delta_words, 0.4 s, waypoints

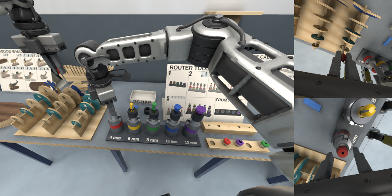R -148 295 272, 0 100 0, 53 0 -85, 44. L -344 174 360, 0 100 0, 99 0 13, 10. Base. Camera 461, 0 66 75, 100 0 0

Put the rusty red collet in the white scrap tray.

R down 7 tipaway 0 L right 0 close 10 B500500500
